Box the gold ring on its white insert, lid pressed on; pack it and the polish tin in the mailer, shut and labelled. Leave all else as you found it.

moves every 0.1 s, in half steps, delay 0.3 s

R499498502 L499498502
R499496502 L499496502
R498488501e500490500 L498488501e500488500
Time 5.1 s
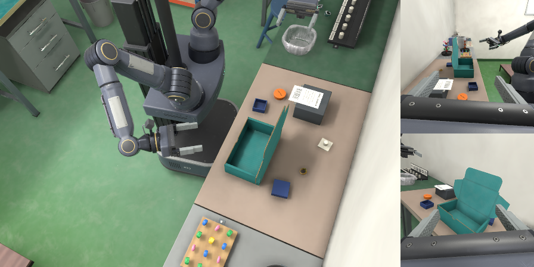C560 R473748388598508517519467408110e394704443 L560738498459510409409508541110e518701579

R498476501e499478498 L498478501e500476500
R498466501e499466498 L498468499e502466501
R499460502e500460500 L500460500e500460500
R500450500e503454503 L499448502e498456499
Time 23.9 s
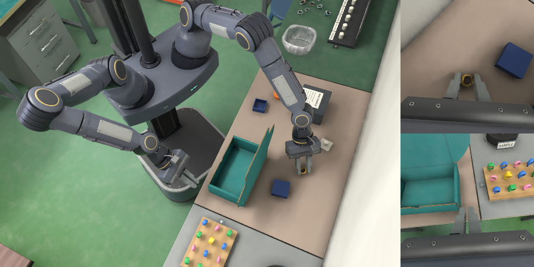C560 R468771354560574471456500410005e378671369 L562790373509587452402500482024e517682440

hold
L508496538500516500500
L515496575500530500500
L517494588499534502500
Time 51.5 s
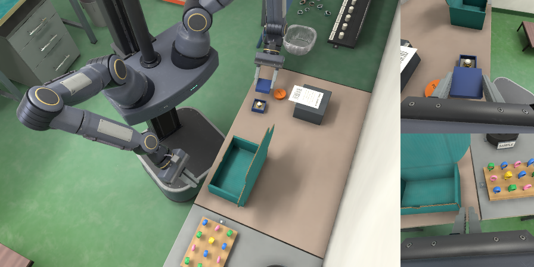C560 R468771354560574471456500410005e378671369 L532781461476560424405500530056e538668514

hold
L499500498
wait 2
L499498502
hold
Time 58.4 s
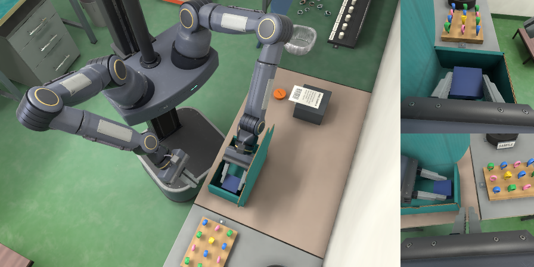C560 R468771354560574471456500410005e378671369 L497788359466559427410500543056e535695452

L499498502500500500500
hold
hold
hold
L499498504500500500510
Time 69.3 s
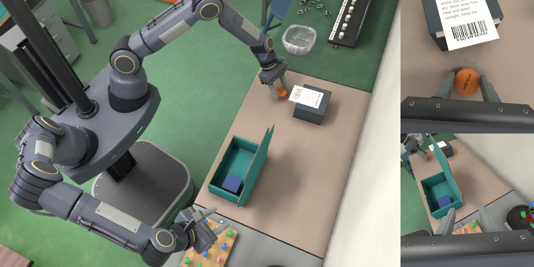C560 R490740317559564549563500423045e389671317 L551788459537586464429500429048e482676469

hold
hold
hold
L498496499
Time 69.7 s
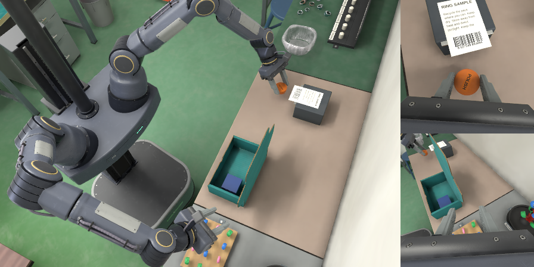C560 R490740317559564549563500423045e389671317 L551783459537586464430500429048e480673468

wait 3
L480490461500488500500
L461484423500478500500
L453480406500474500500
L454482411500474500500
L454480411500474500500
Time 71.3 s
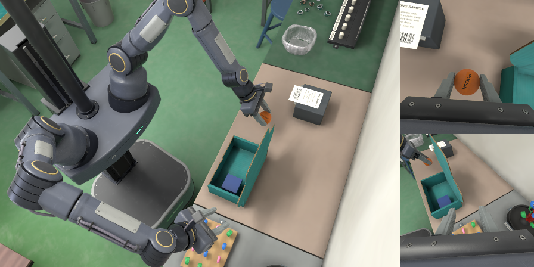C560 R490740317559564549563500423045e389671317 L528772412550586486473500404048e465655446

L464500411500470500500
L468510414500474500500
L473518426500480500500e495530426
L484536454500486500500
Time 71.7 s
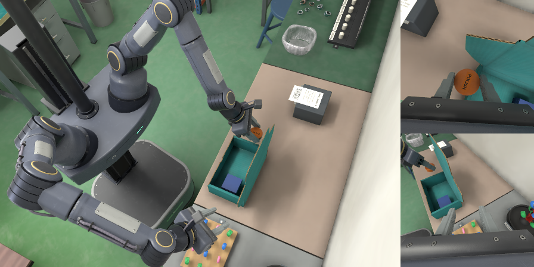C560 R490740317559564549563500423045e389671317 L521770395551586496493500400048e463656432

L493556481
L497572497
L498576499
L500560500
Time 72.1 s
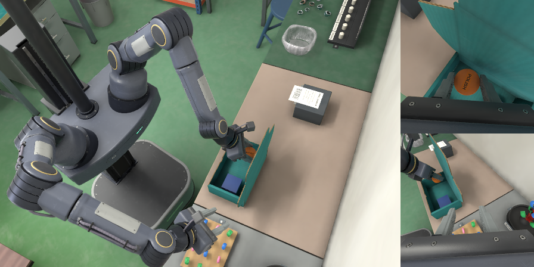C560 R490740317559564549563500423045e389670317 L516778382551586504508500400048e463664418

L499538502
L497516503
hold
hold
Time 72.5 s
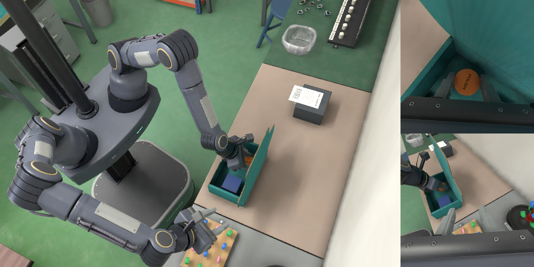C560 R490740317559564549563500423045e389670317 L516791381551586504507500400048e465672411

hold
R515526527 L499500502500498500509
R531554552 L499492502
R537564562 L499456502
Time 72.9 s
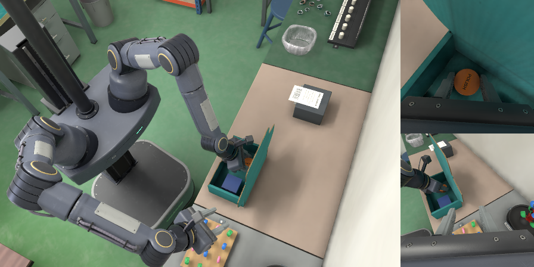C560 R490740317559564549563500423045e389670317 L516792381551586504507500400048e465673410

R534556557 L499418504498502499490
R519534536 L498412508498508499500
L499428512498514499500
L499454518494524498500
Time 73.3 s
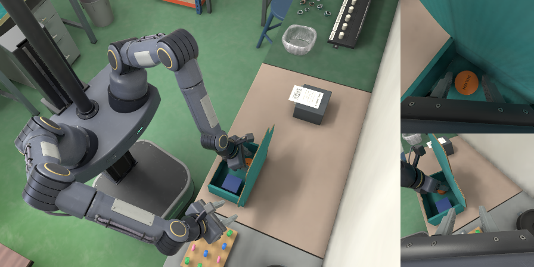C560 R499753329559564549563500423045e397676318 L516780382552586503506499400057e463666416

L500474523492532498500
L501484527493534496500
L503484528493534494500
L504482530495534495500
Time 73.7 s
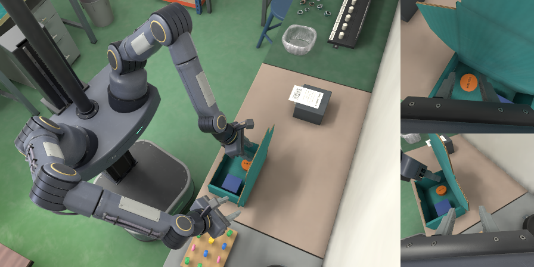C560 R499754330559564549563500423045e398677318 L516772385552585491490496401046e461657427

L506482531497534497500
L510482530497534495500
L514480531496534493500
L518478532498536493500
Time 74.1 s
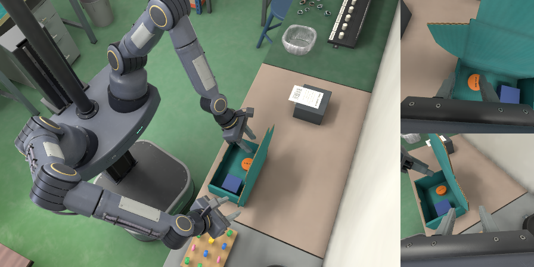C560 R499754330559564549563500423045e398677318 L517768391550583475464493407046e461653438

L521478531498536493500
L520480524498534493500
L524480525498534493500
L523480523498536493500
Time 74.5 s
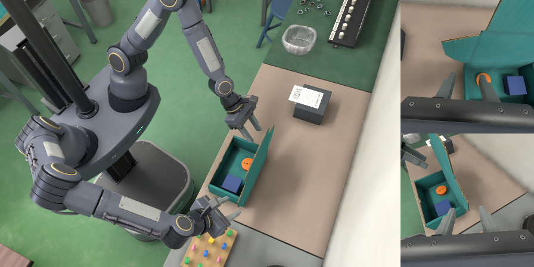C560 R499754330559564549563500423045e398677318 L521764398546580460441494420046e465654456

L523480523498536493500
L522482518496534493500
L523484515495534495500
L520486512495534495500
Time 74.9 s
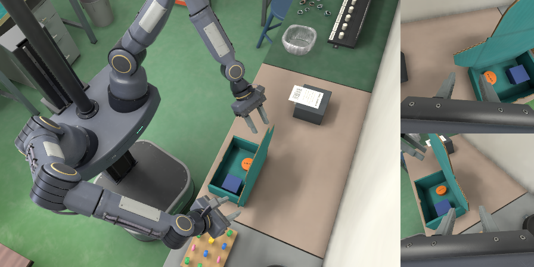C560 R499754330559564549563500423045e398677318 L527760403536576447419497441046e466657470

L519486507493536494500
L515488504493534496500
L515488504492534498500e523536521
L512490501490534497500
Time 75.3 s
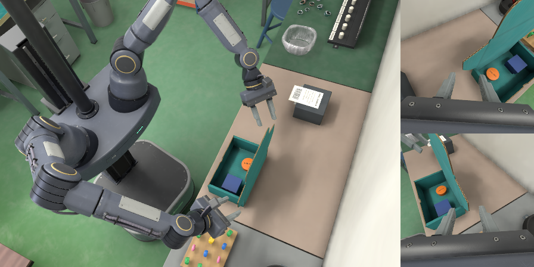C560 R499754330559564549563500423045e398677318 L532757406523573435407498465046e469662478

L509492498488532497500
L507494496488532497500
L505494495488532497500
L502496499492520498500
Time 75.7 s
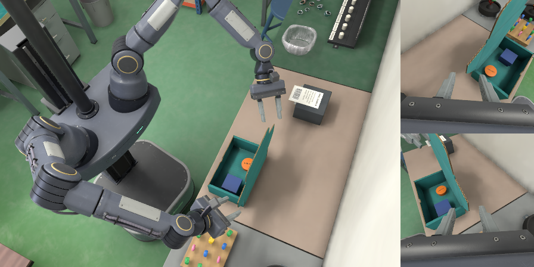C560 R499754330559564548563500423045e398677318 L535755406509568427401499486046e474670482

hold
L496496499
hold
hold
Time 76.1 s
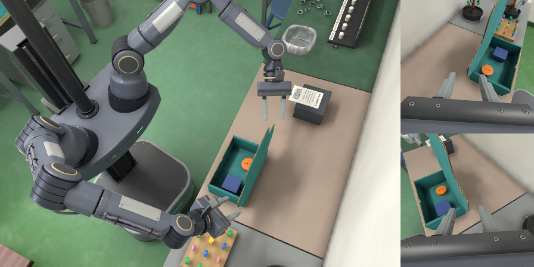C560 R499754330559564549563500423045e398677318 L536755406498564423400500502046e478676482

hold
R505514514 L489510487
R511528528 L480524474
R513532535 L479530469
R510530532 L479530471
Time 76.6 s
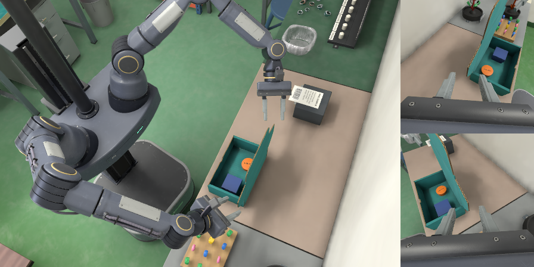C560 R499754330559564548563500423045e398678318 L536755405499564423400500501046e478676482

R509532536 L477530469
R510528532 L479528471
R505518520 L488516484
hold
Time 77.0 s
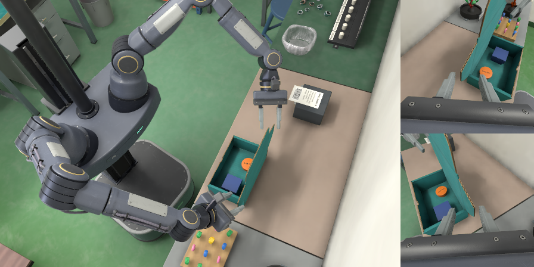C560 R502762337559564548563500423045e403682319 L531762399499564423400500501046e480679480

hold
R496498499500500500460 L498498499501500498460
R498498499500500500460 L498498499501500498460
R498498499500500500460 L496498499500500500460
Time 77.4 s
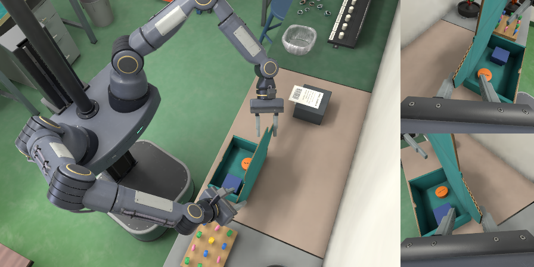C560 R503765341559564548563500423045e404683320 L530765396499564423400500501046e481680479

hold
R496498499500500500464 L498498501500500500466
hold
L499498502
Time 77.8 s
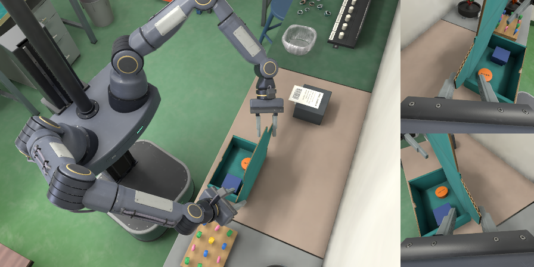C560 R504765341559564548563500423028e404683320 L530765396499564423400500501027e481680479

hold
R497498497501504498500 L499498502500496500500
R496498499499518498500 L495498503499484498500
R493498502499530496500 L491498502497470497500
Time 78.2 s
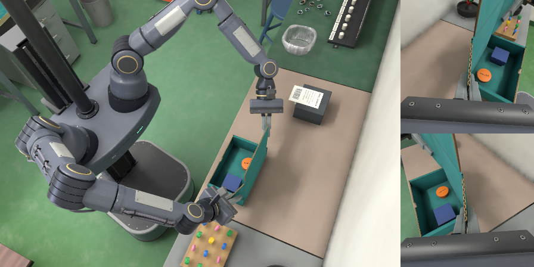C560 R503765341559564549564500423002e404683320 L529765395499564423400500502002e481680479

R490500506500536494500 L487498503497464497500
R490500506500536494500 L487500501497464497500
R490500508500536494500 L487500501495464496500
R492500508500536494500 L488502499495466496500
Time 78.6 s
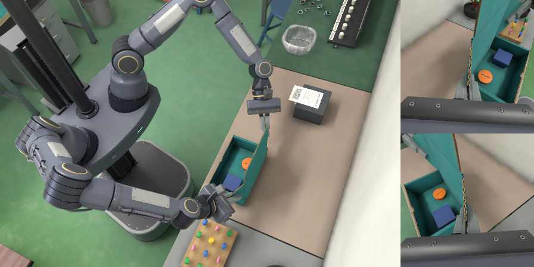C560 R503765342567563539551498414002e400680319 L528765395511563423401502487002e478677483

R492502508500534494500 L488502499495466496500
R493502509500534492500e491554464 L488502499495466496500
R495502509500534492500e501556473 L488502497493466496500e508590548
R495504509501534490500e511556484 L488504497493466496500
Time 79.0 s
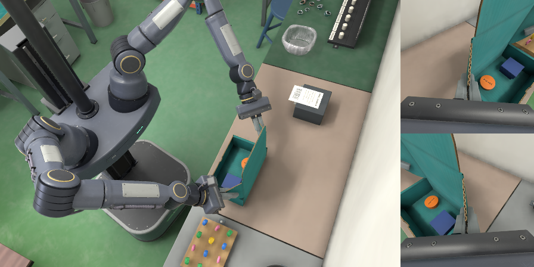C560 R501765344577561518526496403002e396684312 L526766395534560428408504461002e477684494

R495504509501534490500e520552495 L489504495493466494500
R497504510501534490500 L489504495493466496500
R497504510501534490500 L489504495491466495500
R497504510501532490500 L489504493491466495500
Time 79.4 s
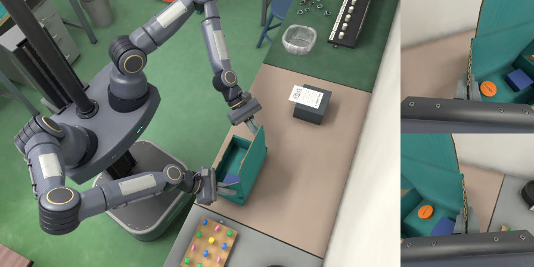C560 R500766346583555496499494400002e397695308 L524766395555555437422506438002e479704503

R499504510501534488500 L491504493491466495500
R499504510501534488500 L491504493489468495500
R499506510502530486500 L489506493489470493500
R497508510500528484500 L489506495486472490500
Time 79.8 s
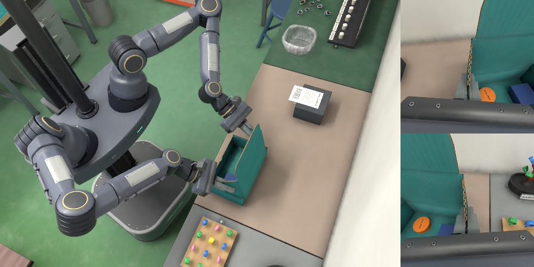C560 R500766348584549475473497404002e405704312 L522767394572548450442503419002e483721498

R493512509494518476500 L488510497484484481500
R490514506489506472500 L487514501485494473500
R488516505486500469500 L485516502485498471500
R490518506485500471500 L487516503487500472500
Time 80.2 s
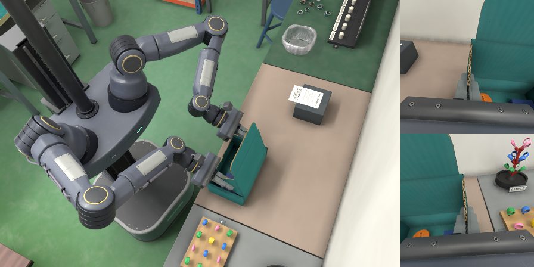C560 R499767350581538456451502413002e413713318 L520768393585538464461498408002e485736490

R490520506484500469500 L489518503486502469500
R492518506485500473500 L489516501487502472500
R495512505492500485500 L492510500494500486500
hold
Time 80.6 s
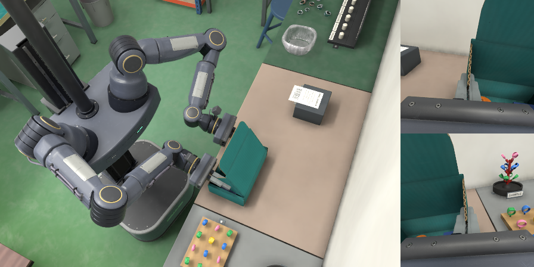C560 R497770351587512452451504413002e416723322 L518771394592511462462496407002e480749491

R499502502499498502500 L496500499501502502500
hold
hold
R498498499500500500500
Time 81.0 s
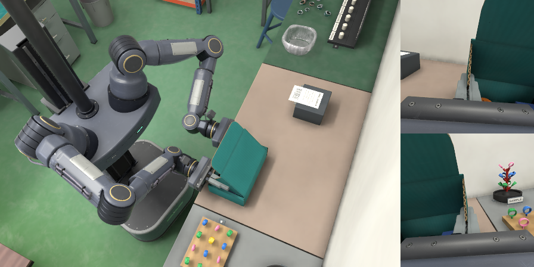C560 R496772352587499451451505413002e417727323 L517773394592499462462495408002e479753490

hold
hold
hold
R498498499500500500518
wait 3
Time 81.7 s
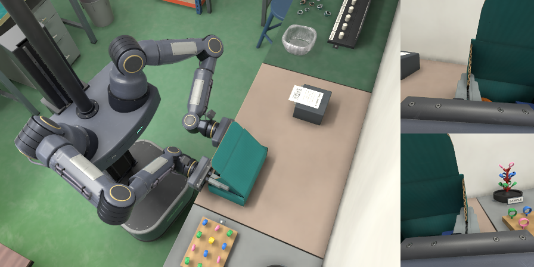C560 R496772352587499451452505413002e417727323 L517773395592499462462495408002e479752490

R496498501
R473500515499500502500
R445502533499500502526
R434498536499498502500
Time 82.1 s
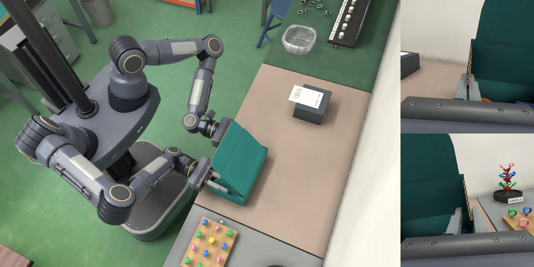C560 R496772352587499451451505413020e417727323 L517773394592499461461495408002e479752491

R436490530499496502500
R450468515495488503500
R466442501492478506500e477422463
R475426493489470509500 L499502498501500502500
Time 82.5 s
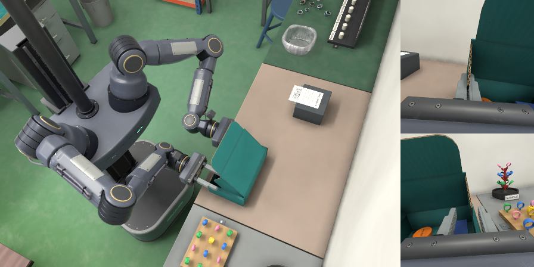C560 R485772358588501453453504412046e416728323 L517773394592499461461495408002e479752491

R481424493489468511500
R488432497489468511500
R496432501489468511500
R503438505491468512500
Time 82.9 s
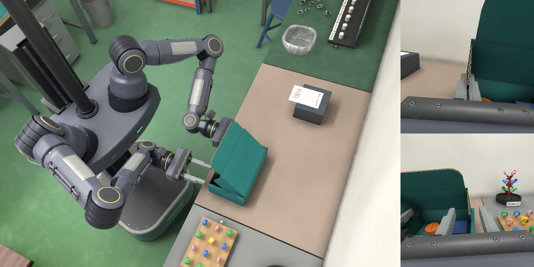C560 R478759358595503469469496405046e408708314 L517773394592499462462495408002e479753490

R507446506491468512500 L498500499
R512452509491466512500e437416503
R517456513491466512500e442426507
R521460514491466512500e450444507
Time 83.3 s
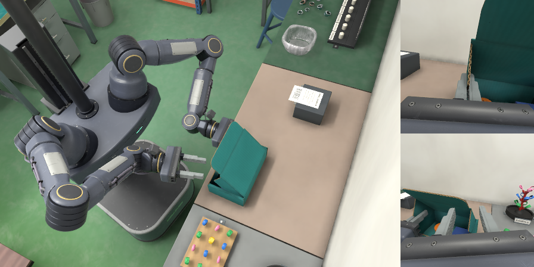C560 R478746359599511492494486401046e394685310 L517773394592499462462495408002e479753490

R525466515491466512500
R529474516491466512500
R531478517491466512500
R530484519491468512500
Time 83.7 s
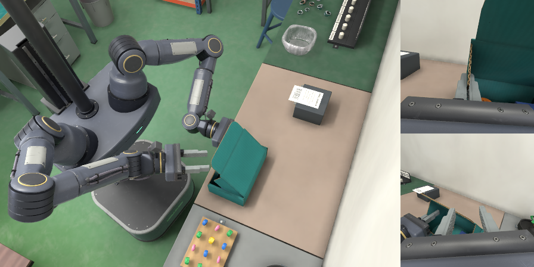C560 R482736361597520516520479404046e383672311 L517773394592499462462495408002e479752490

R532488519490468514500
R533494517490466514500
R532500513489466511500
R530506510489468511500
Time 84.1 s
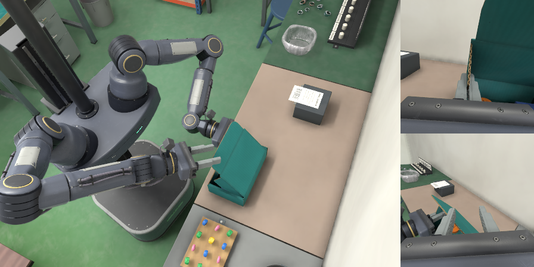C560 R490732365588530537545476414046e381677307 L516773394592499462462495408002e479752490

R528512512491468512500
R524518511491468512500e546580500
R519524507489466511500
R514530504488466513500
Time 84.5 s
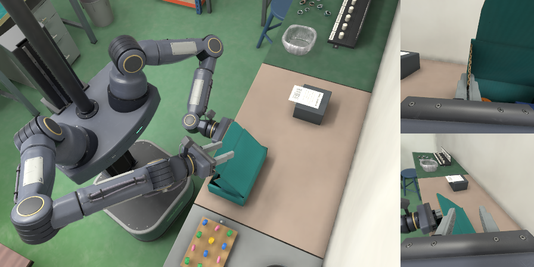C560 R498733368573542554567474430046e387695302 L516773394592499462462495408002e479752490

R508534500488468513500
R502524501492480508500
hold
R496500501500498500500
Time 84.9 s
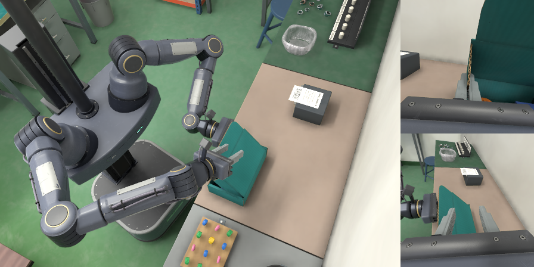C560 R502740369550554567586477454046e398707306 L516773394592499462462495408002e479752490

R498498499
hold
hold
R488500507497500495500
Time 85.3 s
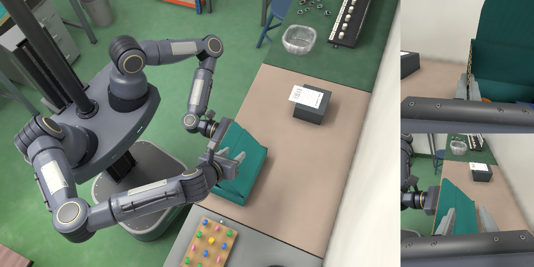C560 R502741369547556568588478458046e399708307 L516773394592499462462495408002e479752490

R475504514494500492500
R469510514496502493500
R472518513
R476524510
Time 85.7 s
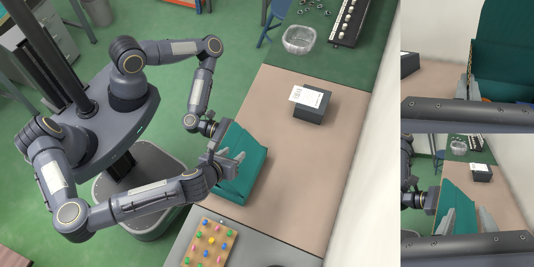C560 R501741370548556568587475458046e397706305 L516773394592499462462495408002e479752490

R479530509500498500500e492522492
R484538506
R491540504
R498542499
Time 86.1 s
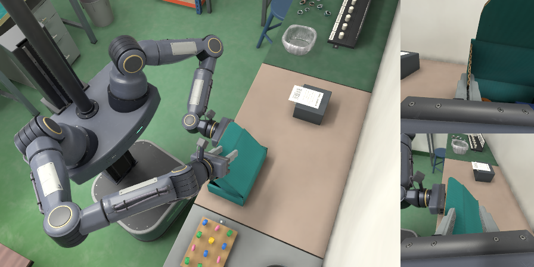C560 R496745372551555566586472457045e394708303 L516773394592498461461495408002e479753490

R505540495
R510538492
R517534490
R520528489 L498500499
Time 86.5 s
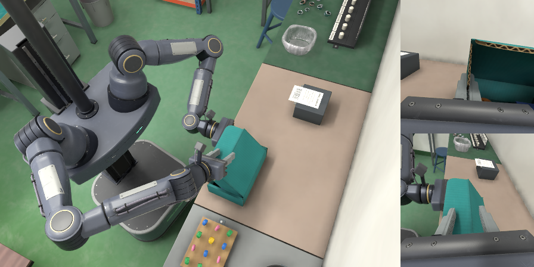C560 R495752373550555567586472458046e394713303 L516773394592498461461495408002e479753490

R519522491
R514516494
hold
hold
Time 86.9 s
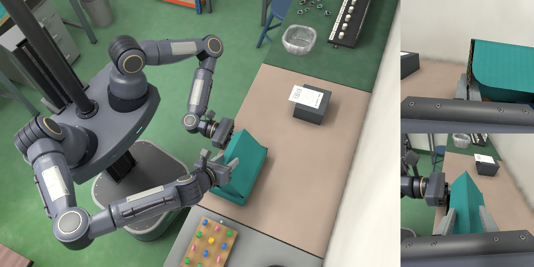C560 R498758371550555567587473458046e397717304 L516773394592499461461495408002e479752490

R500502500498502499483
hold
hold
hold
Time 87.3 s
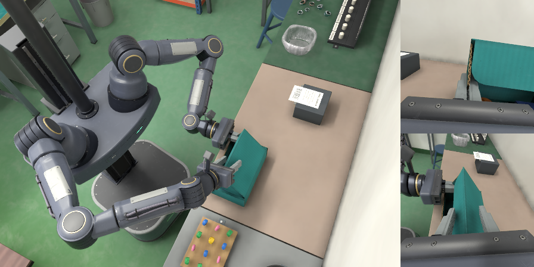C560 R500759370550555567587473458046e397717305 L517773394592499462462496408002e479752490

R502500499
R500498500500500500497
hold
R499500502
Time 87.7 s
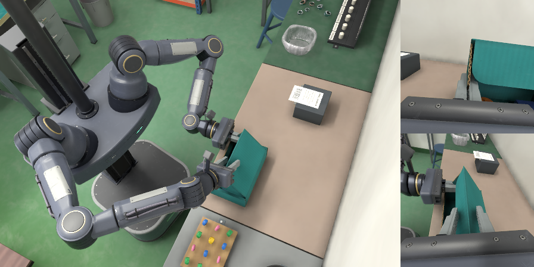C560 R500760370550555567586472458029e397717304 L517773394592499462462496408002e479752490

hold
hold
R498498501 L498498499500500500500
hold
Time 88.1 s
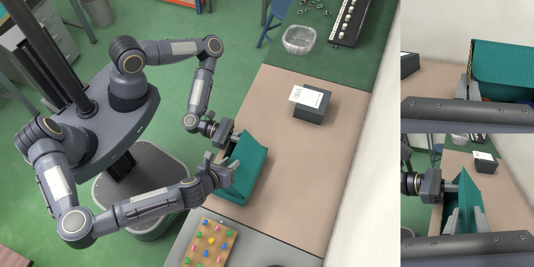C560 R500760370550555567586472458027e397717305 L517773394592500462462496408002e479752490

hold
hold
hold
L498498501500500500518
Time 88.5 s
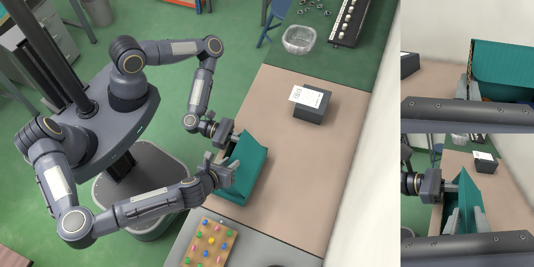C560 R500760370550555567586473458027e397717305 L517773394592500462462496408002e479752490

R498500499 L498500501
L493502502499502502500
L465502515
L436500530
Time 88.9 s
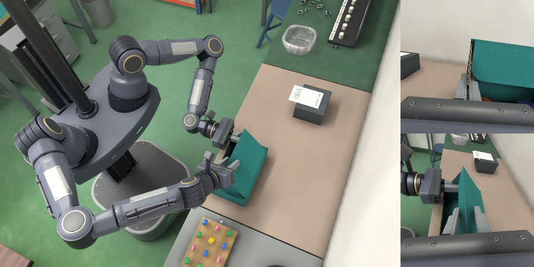C560 R500760370550555567586473458027e397717305 L517773394592500462462496408002e479752490

L427500538
L439496541
L471490554
R496502499499500498500 L499486564
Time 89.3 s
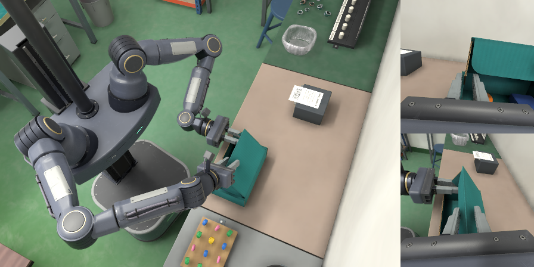C560 R500760370550555567586473458027e397717305 L507773399592501461461496408020e475754495

R489512503494500486500 L505490543
R481524507488500474500
R479528509485500471500
R479530507483500471500 L500498500
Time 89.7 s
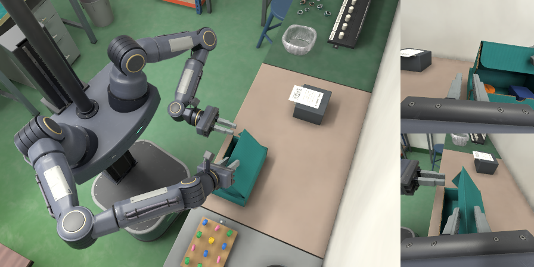C560 R500760370551555566586470458027e396718304 L503771410592501461461496408020e471749505

R482530505483500471500
R484532506484500469500
R486532505486500469500 L498498499
R486530505487500473527
